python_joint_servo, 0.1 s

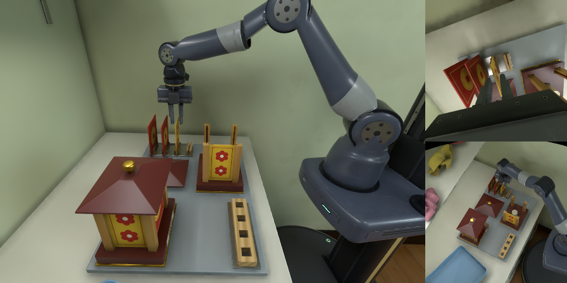R joints 28 51 56 0 74 71, 572 -266 150, 0 0 -100, -99 15 0, 20. Torso joints 469. Base. Camera 563 449 477, -15 -85 -50, -99 15 4
arm.servo_j([0.481, 0.887, 0.971, 0.003, 1.286, 1.241])
arm.gripper.move(0.020)
torso.move(0.469)
base.move(0.000, 0.000, 0.000)

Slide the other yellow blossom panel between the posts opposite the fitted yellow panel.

arm.servo_j([0.482, 0.901, 0.986, 0.003, 1.256, 1.240])
